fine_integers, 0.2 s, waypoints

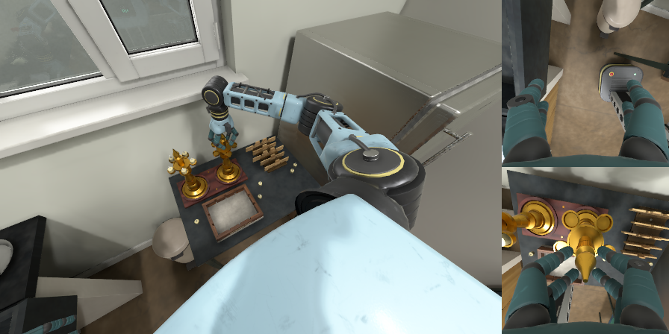R 525 -293 265, 1 0 -100, -7 -100 -1, 32, tips 19 -24 131, 19 24 131, -19 18 130, -19 -18 130. L 339 393 210, 0 0 -100, 0 -100 0, 112, tips 19 66 131, 19 -66 131, -19 -66 131, -19 66 131. Base. Head -43 55. Camera 106 -49 764, 42 -39 -82, -68 -73 0
52504,-29325,26459,-31345,1134,-141,3249,1891,-2422,13105,1857,2447,13138,-1857,1797,12974,-1857,-1764,12963,33861,39333,20979,31402,1,-34,11170,1857,6612,13103,1857,-6615,13100,-1857,-6615,13100,-1857,6615,13100,0,0,0,-7484,9571

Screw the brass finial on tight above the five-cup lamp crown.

52653,-30425,26505,-30174,-8469,-94,3883,1891,-2758,13106,1857,2740,13134,-1857,2510,13009,-1857,-2664,13063,33839,39336,20974,31405,0,-17,11170,1857,6612,13103,1857,-6615,13100,-1857,-6615,13100,-1857,6615,13100,-3,-6,-2,-7480,9573
